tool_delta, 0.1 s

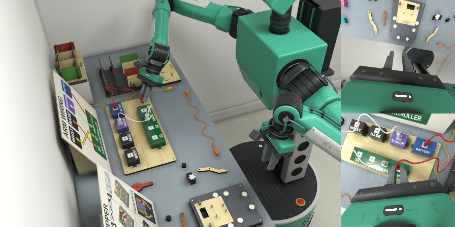R -180 1040 1262, -38 83 -41, -73 0 69, 11. L 244 883 742, -13 99 -4, -31 -1 95, 25. Base. Camera 1143, -4 67 74, 100 6 0

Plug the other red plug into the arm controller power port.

R491500512501510499489 L500500500
